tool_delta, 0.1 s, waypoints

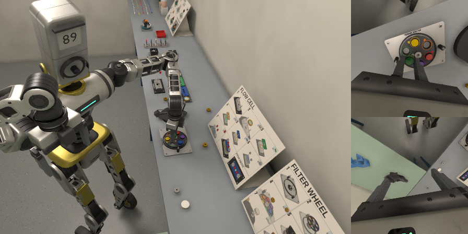R -265 521 402, 0 100 0, 55 0 84, 110. L 21 902 839, 0 100 1, 32 -1 95, 24. Base. Camera 1833, 2 68 73, 100 -3 0

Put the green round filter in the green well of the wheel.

R500500500 L502489527500500500476 B500500500
